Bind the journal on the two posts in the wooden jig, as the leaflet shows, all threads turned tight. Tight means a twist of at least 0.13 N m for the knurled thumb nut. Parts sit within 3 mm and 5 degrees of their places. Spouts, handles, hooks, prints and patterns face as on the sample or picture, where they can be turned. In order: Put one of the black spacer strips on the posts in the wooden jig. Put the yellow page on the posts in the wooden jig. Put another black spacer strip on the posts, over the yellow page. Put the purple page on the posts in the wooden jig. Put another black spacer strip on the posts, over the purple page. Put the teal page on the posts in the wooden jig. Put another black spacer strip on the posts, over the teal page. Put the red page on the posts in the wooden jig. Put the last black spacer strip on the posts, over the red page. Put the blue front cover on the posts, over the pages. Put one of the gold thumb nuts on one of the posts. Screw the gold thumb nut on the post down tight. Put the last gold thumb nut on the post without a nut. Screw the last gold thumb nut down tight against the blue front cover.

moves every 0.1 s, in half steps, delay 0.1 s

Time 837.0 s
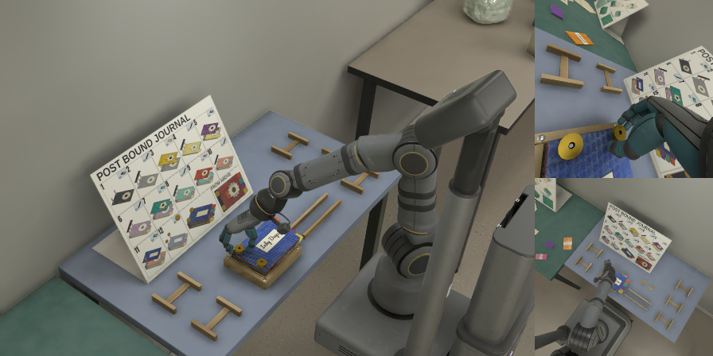C540 R496804540501600500400501491029t513519604i518560605m503560605e583714523

R498498502500384502500
R498498502500376502500
R500500502498372502500
R502500502498372500500
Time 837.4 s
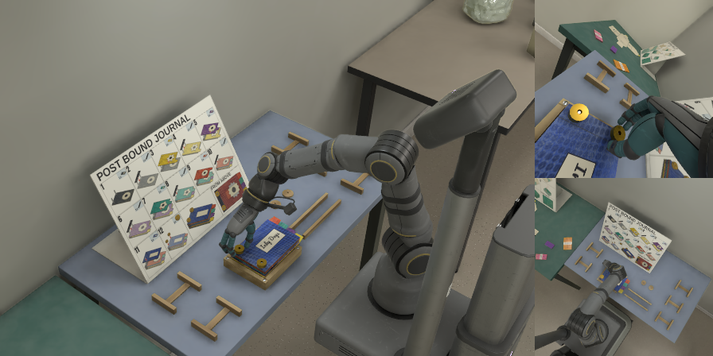C540 R496803540500600501425501433029t513519604i518560605m503560605e568718521

R502500502498372498500e406556513
R502500502498374498500
R502500502498376498500
R502500504498382500500t500502500i500499500m500498500
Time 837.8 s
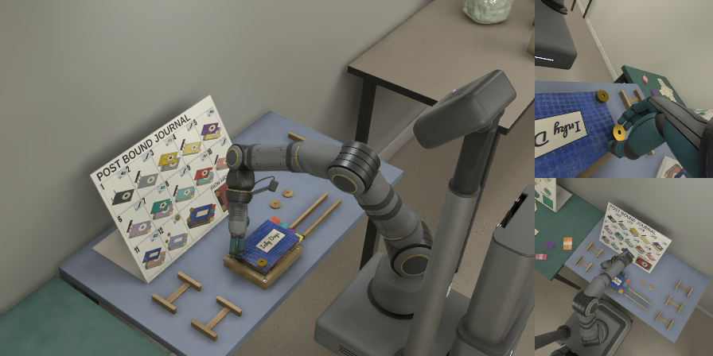C540 R496803540500600501494501400029t513519604i518560605m503560605e551727523

R500498502498402500500t500505500i500495500m500495500
R500498502500428500500t500505500
R500498502500460500500t500505500i500495500m500495500
R502500502500482500500t500504500i501500500m500495500
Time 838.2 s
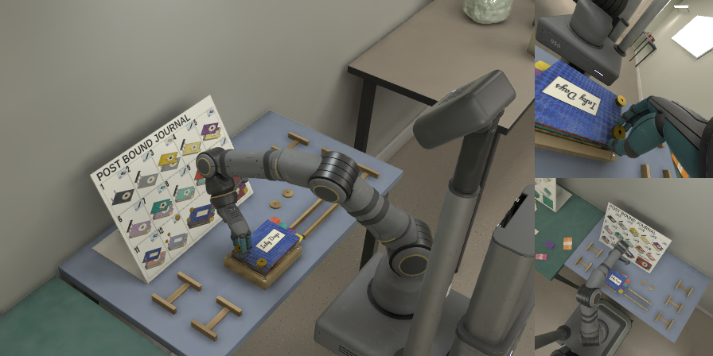C540 R496803540500600500554500416022t513522604i518557605m503556605e544734524

Rt500502500i500501500m500499500
Rt500504499i500496499m500499499
Rt500508497i499493498m500498498
Rt500505498i500495499m500498499
Rt500506498m500497499
R500498500500506500500t501508498i500495499
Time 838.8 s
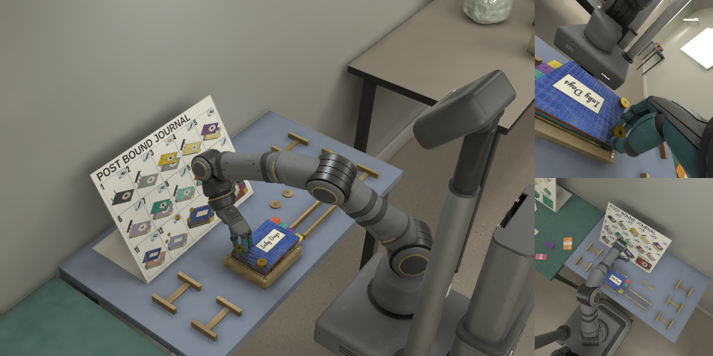C540 R496804540500600500560500420018t513525604i518555605m503554605e543734524

R500500500500520500500
R500500500500542500500m501497499
R502500500500572500500i499495499
R502500500500598500500e542462497
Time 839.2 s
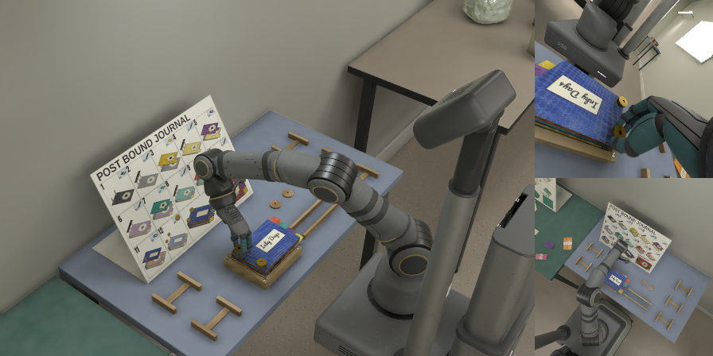C540 R496804540500600500551500414017t513525604i518555605m503554605e544734524

R502500500500616500500
R500500500500624500500
R500500500500626500500t501511497i500493498m500496499
R500500500500626500500t501512497
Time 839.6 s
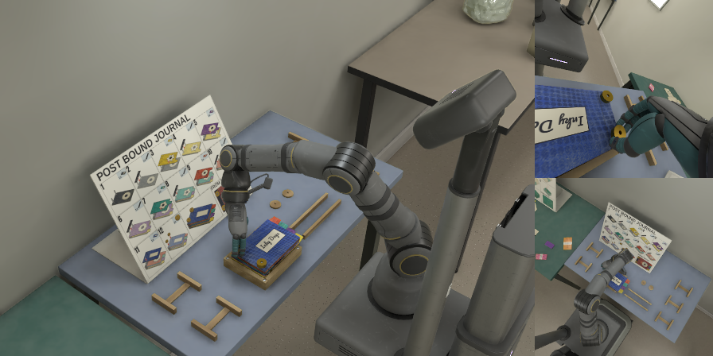C540 R496804540500600500499500400017t513525604i518555605m504554605e553726524

R500500498500626500500i499492498
R500500498500626500500
R500500500500626500500t501513496i499493498
R500500500502616500500
